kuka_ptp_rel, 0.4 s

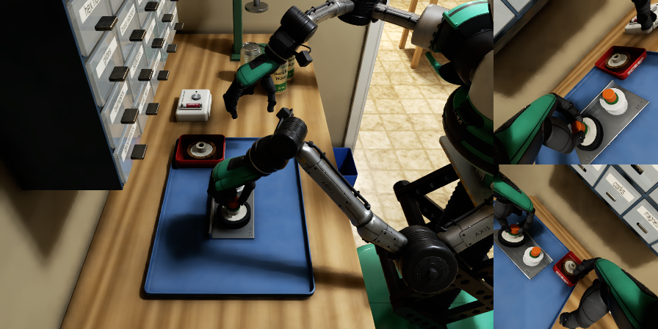R joints 103 40 -83 99 68 -74 49, 582 -88 134, 1 0 -100, 98 22 1, 75, tips 15 2 124, 24 91 125, 6 92 125, -10 40 66, -21 39 60. L joints 55 16 -21 92 25 -93 12, 622 144 70, 1 0 -100, -98 21 -1, 14, tips 16 -31 124, 24 -59 125, 6 -61 125, -10 -43 56, -22 -42 51. Torso joints 230. Base. Camera 588 699 681, 1 -73 -68, -100 0 -1

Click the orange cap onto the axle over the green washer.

R: PTP_REL {A1 -0.04, A2 0.16, A3 -0.01, A4 0.22, A5 -0.04, A6 0.04, A7 0.08}
R: GRIP(75.0)
L: PTP_REL {A1 0.24, A2 -0.08, A3 -0.04, A4 -0.06, A5 -0.01, A6 -0.18, A7 0.04}
L: GRIP(0.4)
L: SET_thumb({thumb_x -1.7, thumb_y 18.9, thumb_z 8.0})
L: SET_index({index_x 1.8, index_y -8.1, index_z 3.3})
L: SET_middle({middle_x 0.8, middle_y -8.7, middle_z 4.5})
